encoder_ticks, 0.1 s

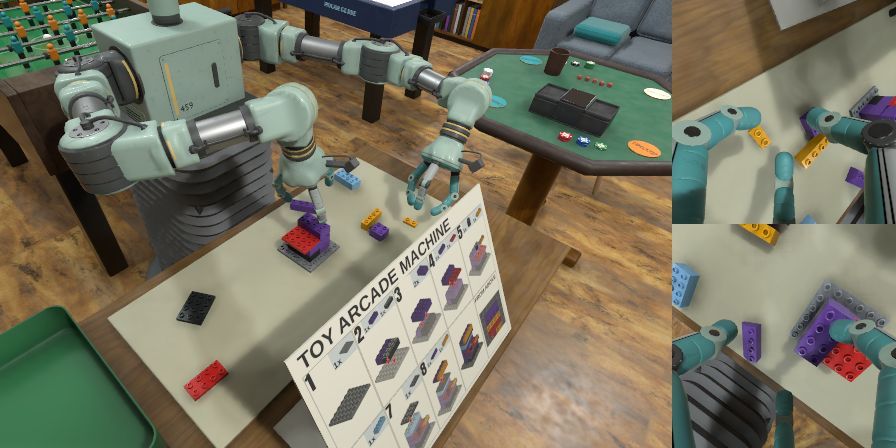R joints 98 24 -86 87 -104 102 -59, 521 -37 117, -6 29 -96, 2 -96 -29, 87, tips 0 -52 146, 45 26 147, -44 26 147. L joints 90 25 -83 43 -90 95 -96, 679 147 81, 7 -60 -80, 10 -79 60, 46, tips 0 31 146, 27 -16 147, -27 -15 146. Torso joints 246. Base. Camera 957 -500 656, -45 56 -69, 75 66 5
3167,2323,1072,3040,866,3203,1372,87,0,-52,146,45,26,147,-44,26,147,3073,2331,1100,2533,1029,3128,953,46,0,31,146,27,-16,147,-27,-15,146,246,0,0,2048

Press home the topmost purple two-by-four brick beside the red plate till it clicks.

3215,2264,1007,3041,842,3273,1388,88,0,-52,146,45,26,147,-44,26,147,3072,2331,1100,2532,1029,3128,953,46,0,30,146,27,-15,147,-26,-16,146,245,0,0,2048
